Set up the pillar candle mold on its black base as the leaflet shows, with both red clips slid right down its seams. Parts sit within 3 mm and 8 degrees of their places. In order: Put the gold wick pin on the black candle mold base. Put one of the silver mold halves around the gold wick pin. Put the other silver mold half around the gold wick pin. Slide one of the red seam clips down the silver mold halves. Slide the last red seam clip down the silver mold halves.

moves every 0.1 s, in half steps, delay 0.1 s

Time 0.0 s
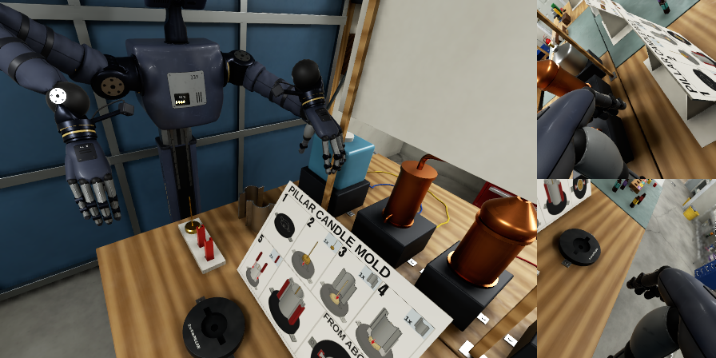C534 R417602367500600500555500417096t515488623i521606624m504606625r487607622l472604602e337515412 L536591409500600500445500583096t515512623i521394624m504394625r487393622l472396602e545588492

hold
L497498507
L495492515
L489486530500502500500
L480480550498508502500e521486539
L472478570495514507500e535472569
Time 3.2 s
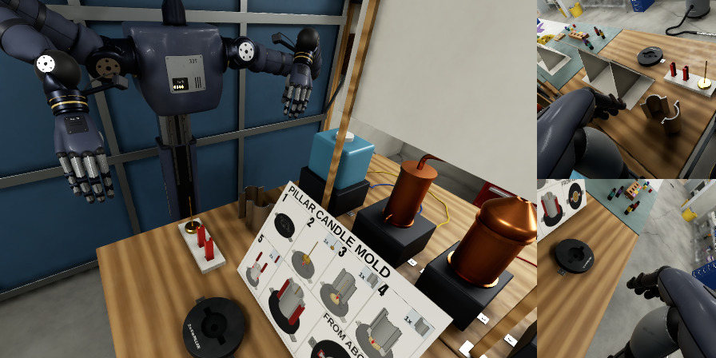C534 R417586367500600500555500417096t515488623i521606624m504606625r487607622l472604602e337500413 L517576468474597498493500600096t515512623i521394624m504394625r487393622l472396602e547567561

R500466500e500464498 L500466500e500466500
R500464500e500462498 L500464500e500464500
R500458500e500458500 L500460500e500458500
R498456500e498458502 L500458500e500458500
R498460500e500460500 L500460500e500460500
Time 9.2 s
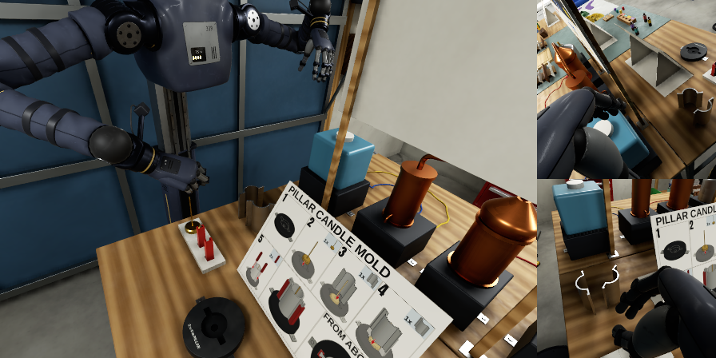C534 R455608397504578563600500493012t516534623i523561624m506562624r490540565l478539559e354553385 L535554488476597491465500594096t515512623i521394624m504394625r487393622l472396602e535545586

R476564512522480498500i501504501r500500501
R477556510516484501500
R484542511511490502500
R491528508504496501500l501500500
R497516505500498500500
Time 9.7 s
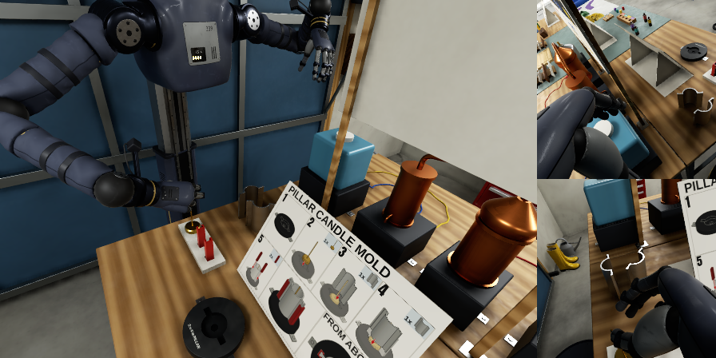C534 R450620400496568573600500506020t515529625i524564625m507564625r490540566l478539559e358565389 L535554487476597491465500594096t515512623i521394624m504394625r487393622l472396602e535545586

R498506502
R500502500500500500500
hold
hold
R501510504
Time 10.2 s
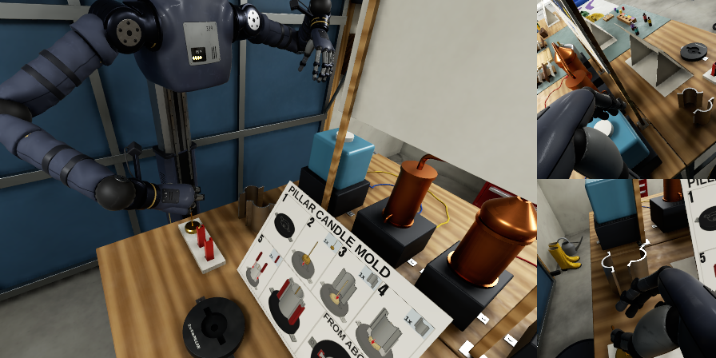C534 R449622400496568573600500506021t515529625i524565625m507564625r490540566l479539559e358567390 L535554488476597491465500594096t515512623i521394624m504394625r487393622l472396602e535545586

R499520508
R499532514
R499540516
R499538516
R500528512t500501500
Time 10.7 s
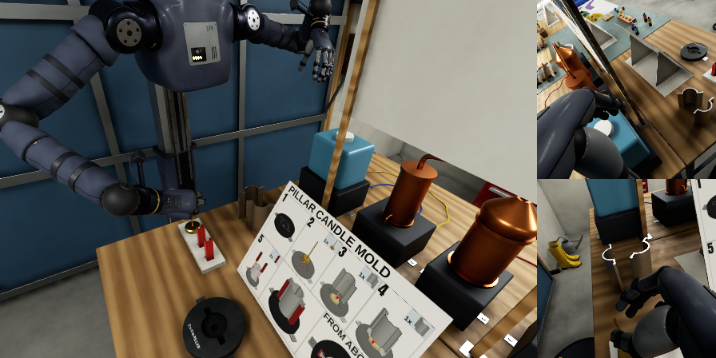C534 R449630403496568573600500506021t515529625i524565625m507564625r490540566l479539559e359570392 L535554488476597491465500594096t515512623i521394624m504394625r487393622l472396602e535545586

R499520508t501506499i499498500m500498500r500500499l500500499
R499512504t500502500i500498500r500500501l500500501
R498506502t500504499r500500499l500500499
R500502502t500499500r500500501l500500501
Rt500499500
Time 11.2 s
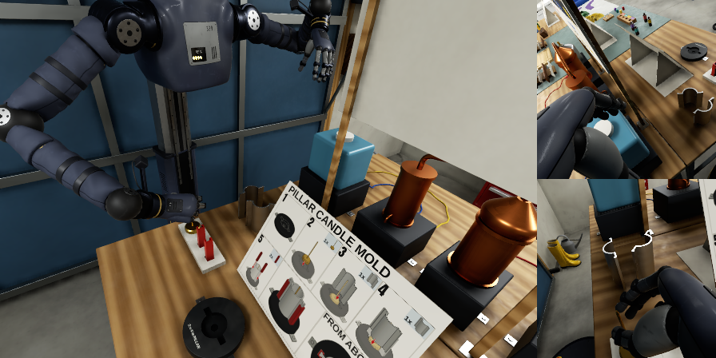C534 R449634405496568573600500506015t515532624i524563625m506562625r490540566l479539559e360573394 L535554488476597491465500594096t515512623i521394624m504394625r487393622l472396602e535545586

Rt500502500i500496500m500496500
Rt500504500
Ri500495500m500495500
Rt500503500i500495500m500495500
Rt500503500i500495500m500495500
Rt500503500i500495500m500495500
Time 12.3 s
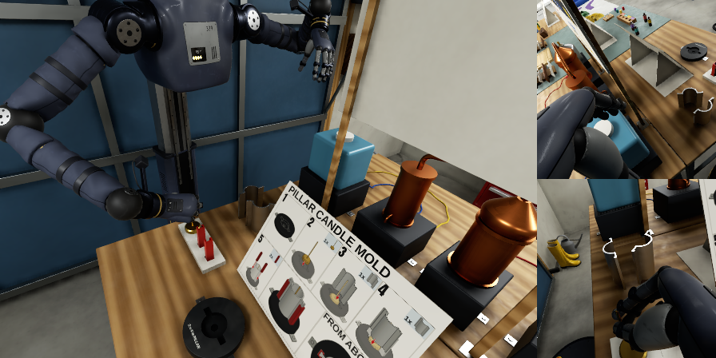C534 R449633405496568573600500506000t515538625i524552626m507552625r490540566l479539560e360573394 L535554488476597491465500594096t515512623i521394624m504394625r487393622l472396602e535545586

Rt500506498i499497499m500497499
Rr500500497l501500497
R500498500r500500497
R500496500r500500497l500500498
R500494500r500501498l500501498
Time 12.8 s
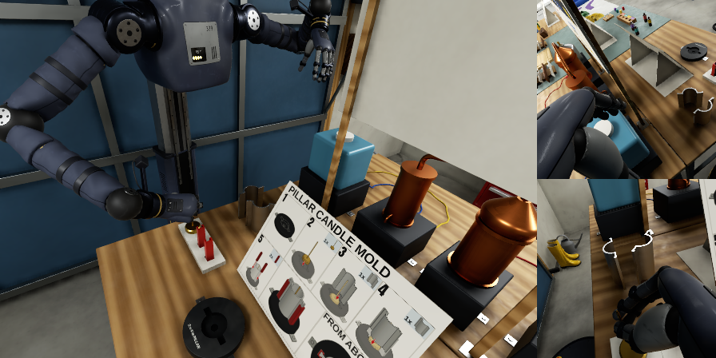C534 R449633405496568573600500506000t515539624i523552625m507551625r490540562l479539556e360573394 L535554488476597491465500594096t515512623i521394624m504394625r487393622l472396602e535545586

R500490500
R500482500
R500478500t501505499r500501499
R500478500
R500482500
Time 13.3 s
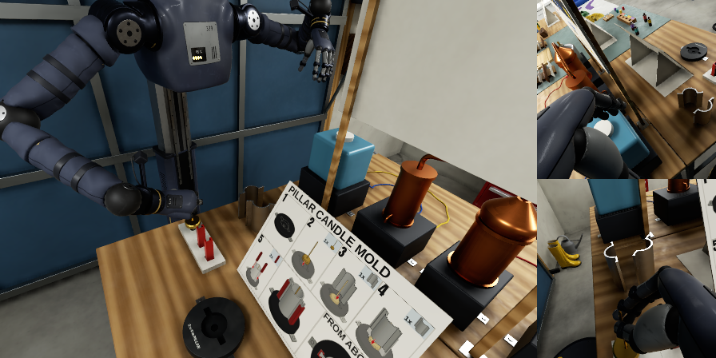C534 R449630405496568573600500506000t515539624i523552625m507551625r490541560l479540554e359571393 L535554488476597491465500594096t515512623i521394624m504394625r487393622l472396602e535545586

R500490500
hold
hold
R500490498e496488491
R497478494500502500500
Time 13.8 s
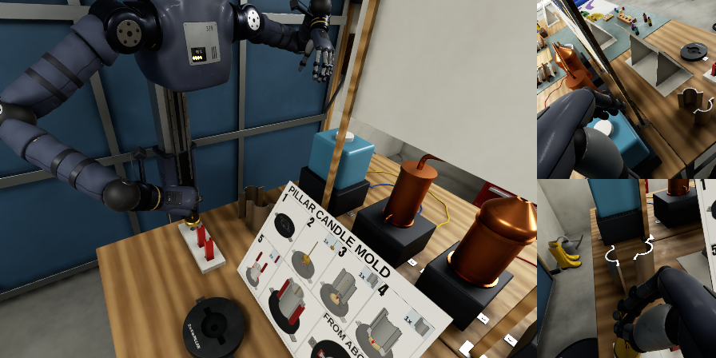C534 R449627405496568573600500506000t515539624i523552625m507551625r490541560l479540554e358569392 L535554488476597491465500594096t515512623i521394624m504394625r487393622l472396602e535545586

R490466477500510500500
R483460460500518500500
R478466435500524500500
R479476416502530500500
R489490404502534500500
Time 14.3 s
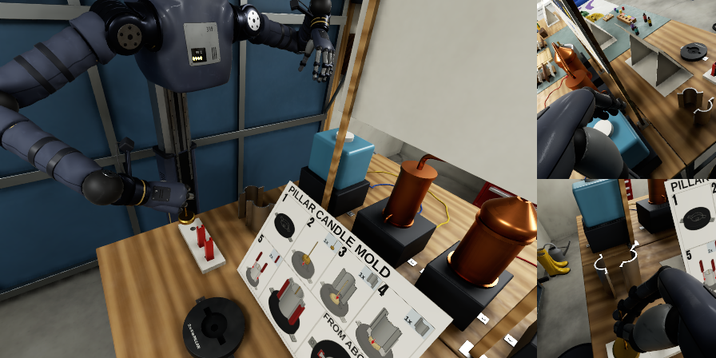C534 R446619394507568573600500491000t515539624i523552625m507551625r490541560l479540554e351558390 L535554488476597491465500594096t515512623i521394624m504394625r487393622l472396602e535545586

R501498402500536500500
R515504404500536500500i500499500
R526508406500534500500
R535510409500534500500
R539512412498534502500e532520486
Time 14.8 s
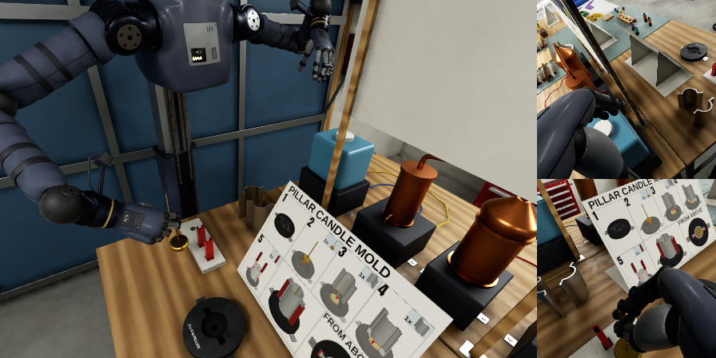C534 R450619367530568567591500459000t515539624i524553626m507551625r490541560l479540554e355563389 L535554488476597491465500594096t515512623i521394624m504394625r487393622l472396602e535545586

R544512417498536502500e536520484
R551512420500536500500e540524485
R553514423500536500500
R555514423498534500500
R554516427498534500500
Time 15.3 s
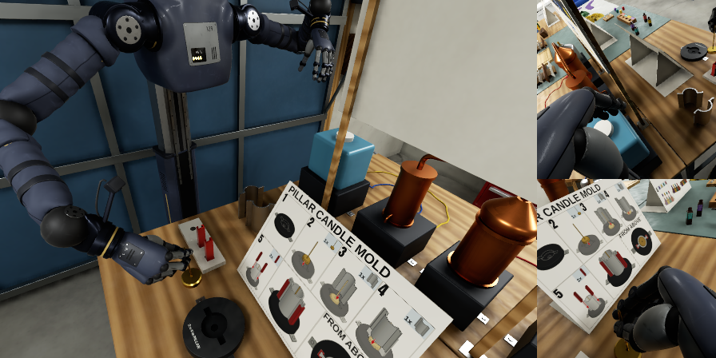C534 R464622344550568554573501432000t515539624i524553626m507551625r490541560l479540554e367570385 L535554488476597491465500594096t515512623i521394624m504394625r487393622l472396602e535545586

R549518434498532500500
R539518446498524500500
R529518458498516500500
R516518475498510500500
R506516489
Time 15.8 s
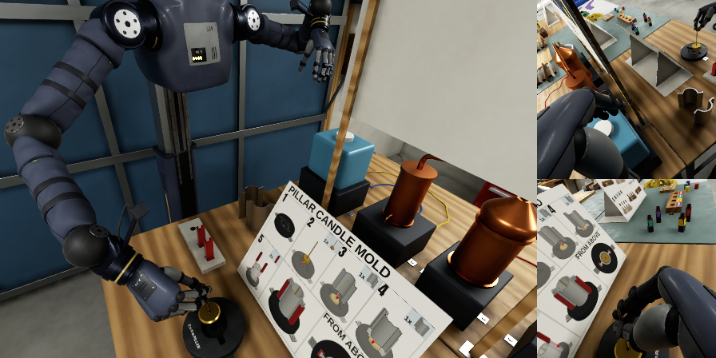C534 R475627329560568542557500418000t515539624i524553626m507551625r490541560l479540554e377574383 L535554488476597491465500594096t515512623i521394624m504394625r487393622l472396602e535545586

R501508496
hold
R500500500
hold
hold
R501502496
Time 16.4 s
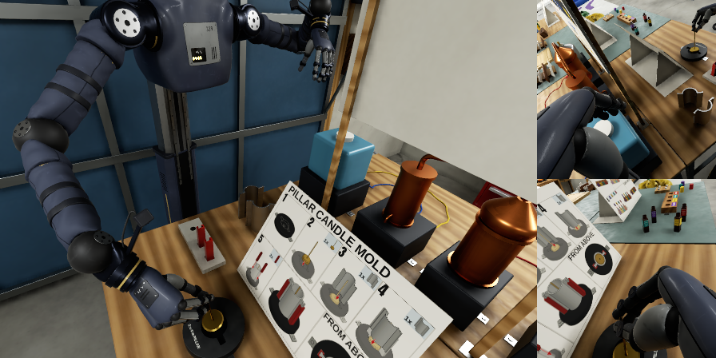C534 R475629327561568540555500417000t515540624i524553626m507551625r490541560l479540554e380575383 L535554488476597491465500594096t515512623i521394624m504394625r487393622l472396602e535545586

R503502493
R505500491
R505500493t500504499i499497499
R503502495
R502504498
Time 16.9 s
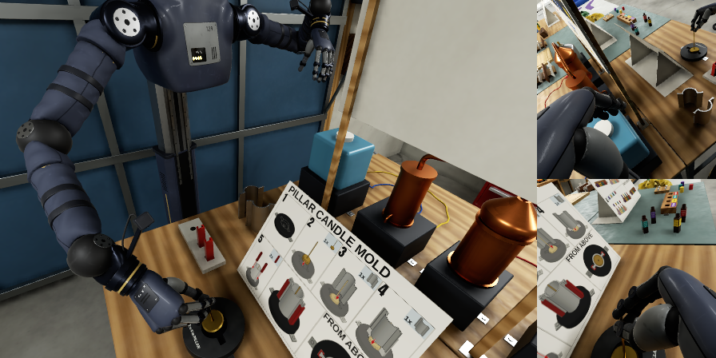C534 R476629325561568540555500417000t515540624i524553626m507551625r490541560l479540554e382576383 L535554488476597491465500594096t515512623i521394624m504394625r487393622l472396602e535545586

R502506498t500503499
R500510500
R500512500m499499499
R498512502t500504498i499496498
R501508508t500503499
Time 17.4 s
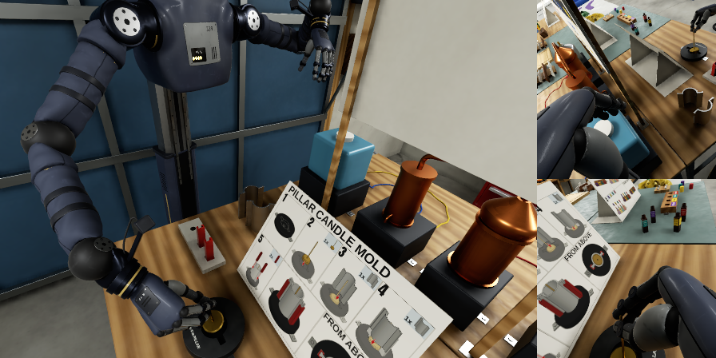C534 R477631325561568540555500417000t515539624i524553626m506551625r490541560l479540554e383577383 L535554488476597491465500594096t515512623i521394624m504394625r487393622l472396602e535545586

R505506515i500497499
R505506519m500499500
R505506519t499504499
R504506511t499503499
hold
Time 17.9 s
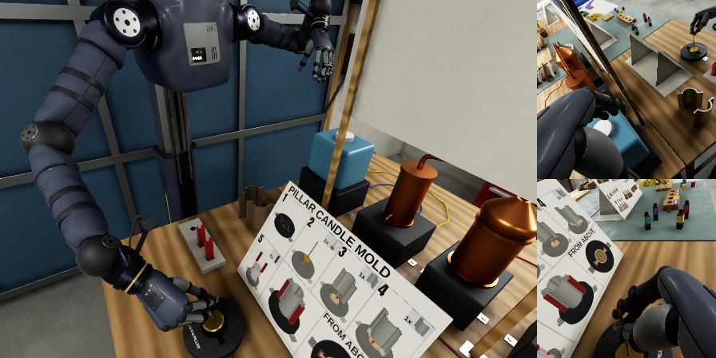C534 R478632329561568540555500417000t515540624i524553626m506551625r490541560l479540554e382578384 L535554488476597491465500594096t515512623i521394624m504394625r487393622l472396602e535545586

R500504500r499500500
Ri499496498
hold
Rt499503499
hold
R500498502
R500492502e493490493
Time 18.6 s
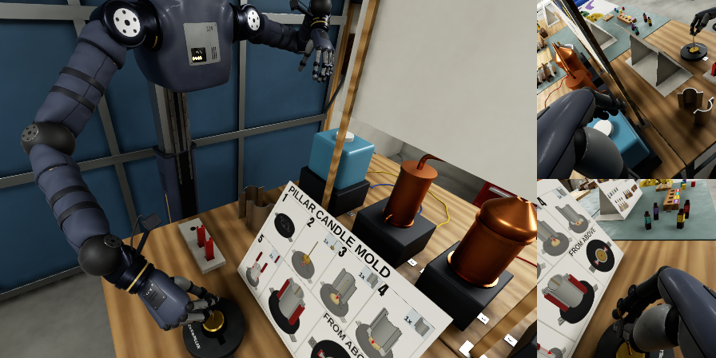C534 R478632329561568540555500417000t515540624i525553625m506551625r490541560l479540554e382578384 L535554488476597491465500594096t515512623i521394624m504394625r487393622l472396602e535545586

R500488500
R500484498
R500486500
R500490500t501504499i499499500m500497498r500501499
R500494500t501503499
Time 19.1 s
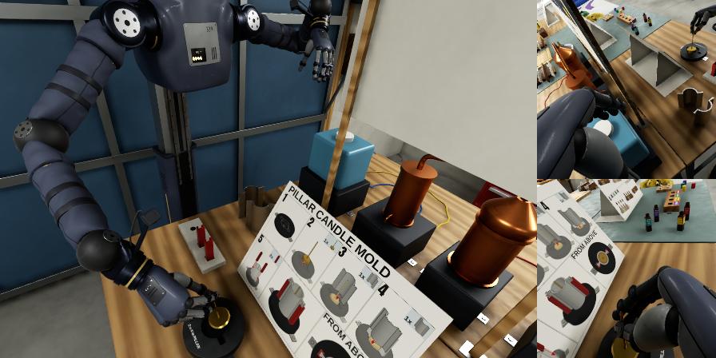C534 R478629329561568540555500417000t514540624i524551625m506552625r490541559l479540554e380575383 L535554488476597491465500594096t515512623i521394624m504394625r487393622l472396602e535545586

hold
Rm500498499
Rt501504499i499497499
hold
R497498496
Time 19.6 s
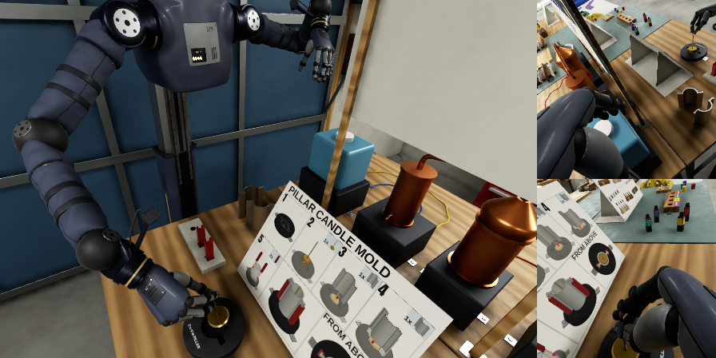C534 R478629329561568540555500417000t515539624i523551625m506551625r490542559l479540554e380575383 L535554488476597491465500594096t515512623i521394624m504394625r487393622l472396602e535545586

R497498492t501505499i500498500
R494498489
R494498487
R494498491
R497500494
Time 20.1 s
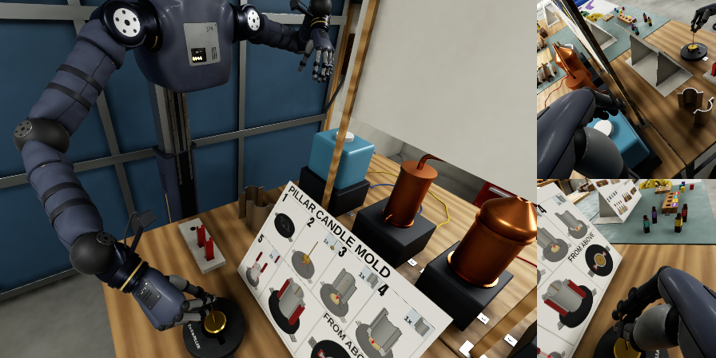C534 R477629326561568540555500417000t515539624i524552626m506552625r490542559l479540554e381575382 L535554487476597491465500594096t515512623i521394624m504394625r487393622l472396602e535545586

hold
hold
hold
R496502503
R495506505
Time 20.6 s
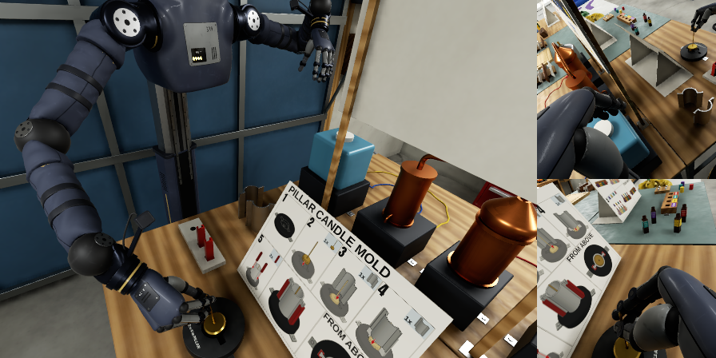C534 R476629326561568540555500417000t515539624i524552626m506552625r490542559l479540554e381575382 L535554488476597491465500594096t515512623i521394624m504394625r487393622l472396602e535545586

R495508505
R497508505
R499508504
R498508502
R498510502
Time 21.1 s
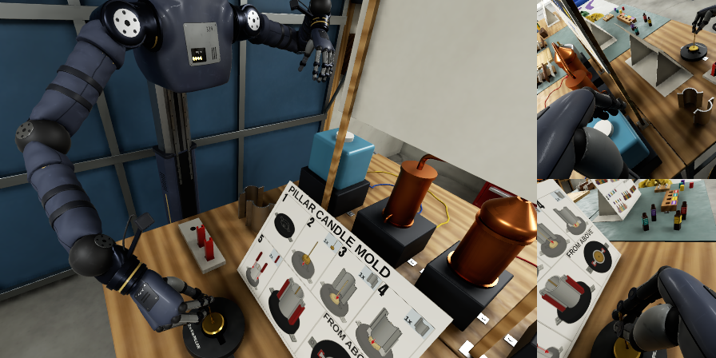C534 R475631327561568540555500417000t515539624i524552626m506552625r490542559l479540554e381577384 L535554488476597491465500594096t515512623i521394624m504394625r487393622l472396602e535545586

R500510500
R500510500
R500508500
R505506505
R510504508t502505498i499497498
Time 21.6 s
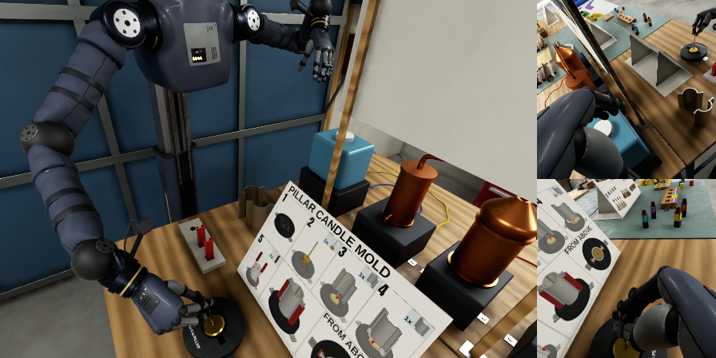C534 R476634328561568540555500417000t515539624i524552626m506552625r490542559l479540554e382578384 L535554488476597491465500594096t515512623i521394624m504394625r487393622l472396602e535545586

R512502510
R512502508
R509504505
hold
R500504500
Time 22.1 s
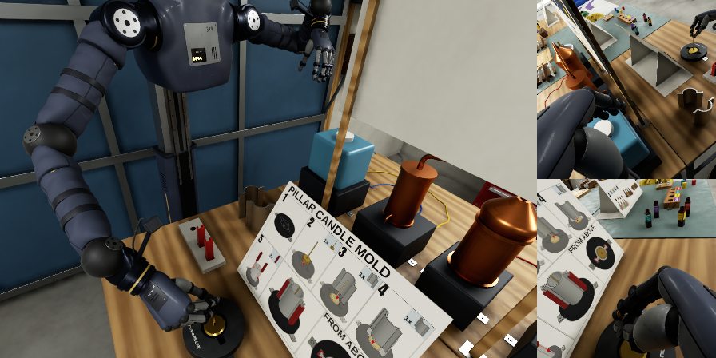C534 R478634329561568540555500417000t515539624i524551625m506552625r490542559l479540554e383579385 L535554488476597491465500594096t515512623i521394624m504394625r487393622l472396602e535545586

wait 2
R500502500
Rt501504499i499498500m500499500
Rt500501500i500499500
Rt500499500i500501500m500501500
Rt500498500i500502499m500503500
Rt500497500i500503500m500504500
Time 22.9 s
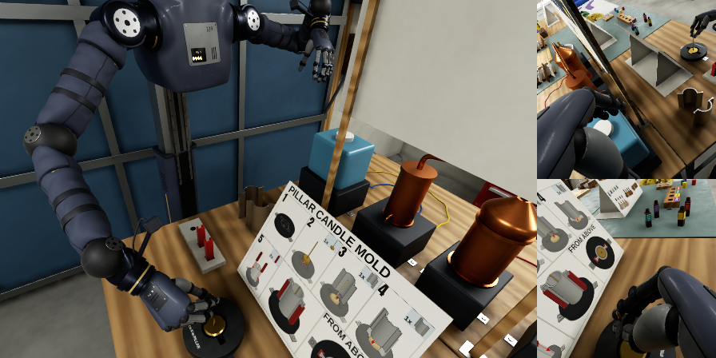C534 R478635329561568540555500417000t516538624i524553625m506552625r490542559l479540554e383579385 L535554488476597491465500594096t515512623i521394624m504394625r487393622l472396602e535545586

Rt500496500i500504500m500505500
Rt500492500i500510500m500510500r500499503l500500502
Ri500509500r500498503l500498503
Ri500507500r500498504l501498503
Rt499498500m500503500r500499503l501499503
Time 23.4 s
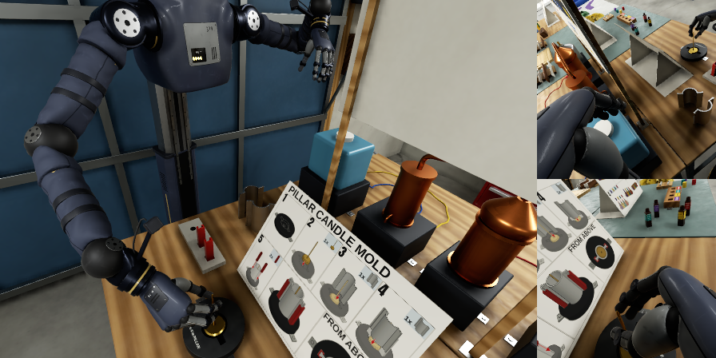C534 R478635329561568540555500417019t516530624i524563625m506563625r490540562l478539557e383579385 L535554488476597491465500594096t515512623i521394624m504394625r487393622l472396602e535545586

Rl500501503
Rr500500502l500500501
Rr500500502l500500501
hold
hold
R496490499
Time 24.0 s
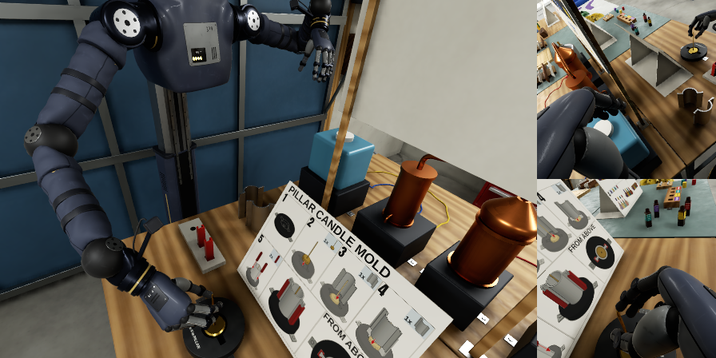C534 R478635329561568540555500417021t515529624i524564625m506565625r490540566l478539559e383579385 L535554488476597491465500594096t515512623i521394624m504394625r487393622l472396602e535545586

R491476495
R486456492498498502500
R483442497495496507500m500501500
R491442516492492512500t501505499i499498500m500499500r500501499l500501499
R501452540491488516500t501500500i500501500m500501500r500501500l501500500e463438476
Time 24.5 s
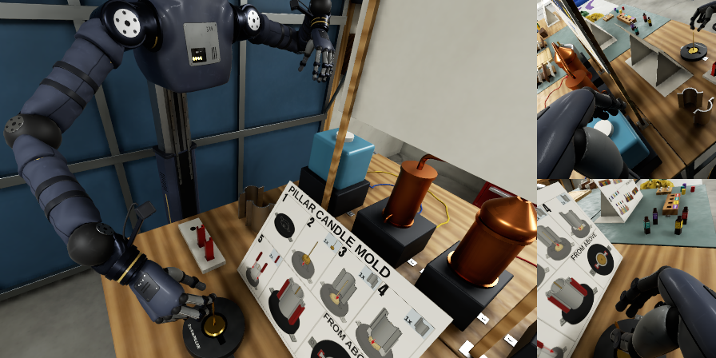C534 R475625329558572540557500418021t515529624i524564625m506565625r490540566l478539559e377573382 L535554487476597491465500594096t515512623i521394624m504394625r487393622l472396602e535545586

R512466569487486519500t500504500i500499500m500499500
R518478592483482521500t500498500i500501500r500500501
R521490608480480524500t500499500
R522498610480480524500
R520504610480482522500
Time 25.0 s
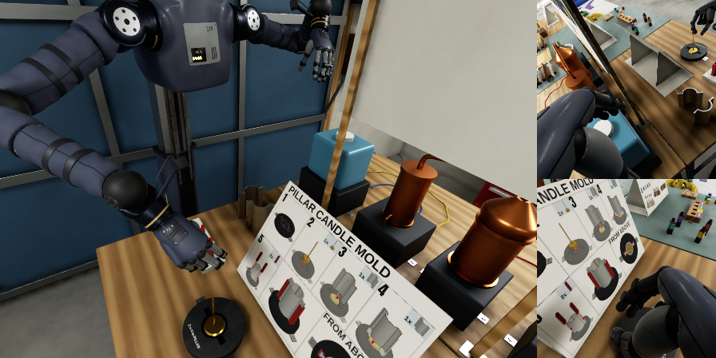C534 R478619354533588534571500429019t515530624i524564625m506564625r490540566l479539559e370559377 L535554488476597491465500594096t515512623i521394624m504394625r487393622l472396602e535545586

R518506611479484520500
R515508609486490513500
R513508607
R511510608500498500500
R509510610500498500500
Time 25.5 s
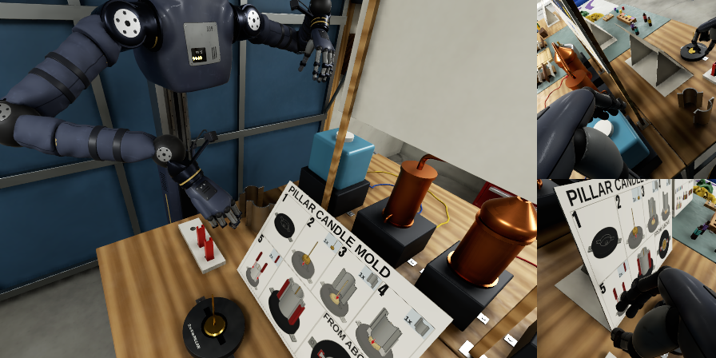C534 R482621381522594526576500435019t515530624i524564625m506564625r490540566l479539559e371566380 L535554488476597491465500594096t515512623i521394624m504394625r487393622l472396602e535545586

R509510610
R511512608
R513512609
R513512609
R515512605
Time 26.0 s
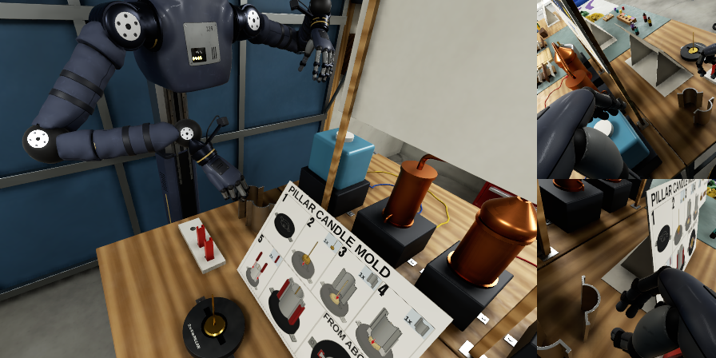C534 R485624414522594526576500435019t515530624i524564625m506564625r490540566l479539559e378586394 L535554488476597491465500594096t515512623i521394624m504394625r487393622l472396602e535545586

R515514597
R514516581
R511516563e523530539
R509516539
R505514519
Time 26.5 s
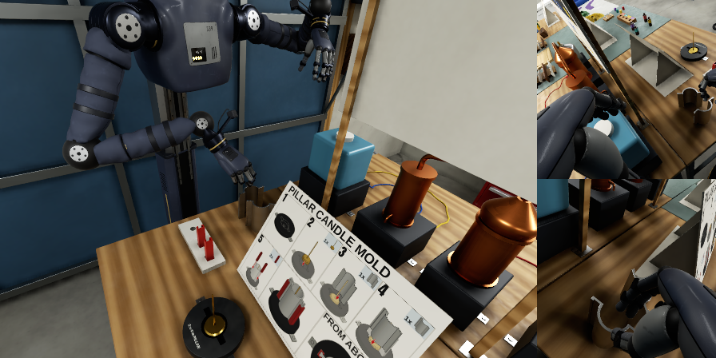C534 R488628433522594526576500435019t515530624i524564625m506564625r490540566l479539559e384596406 L535554488476597491465500594096t515512623i521394624m504394625r487393622l472396602e535545586

R501510508
hold
hold
hold
R500508498
R499518496
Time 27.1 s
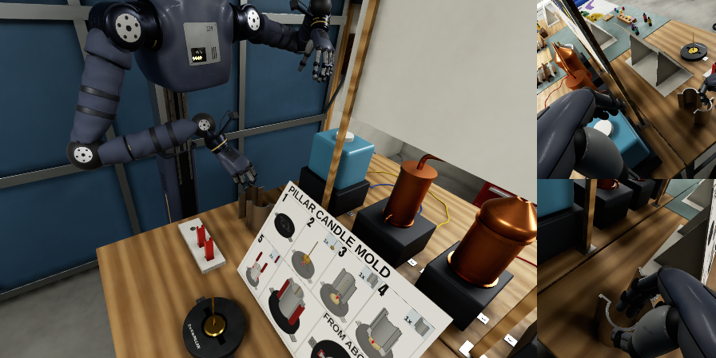C534 R489629435522594526576500435019t515530624i524564625m506564625r490540566l479539559e385597408 L535554488476597491465500594096t515512623i521394624m504394625r487393622l472396602e535545586

R500528498
R500534498
R500530500
R500524500t500502500i500498500m500498500
R500516500t500503500i500499500m500499500r500500499
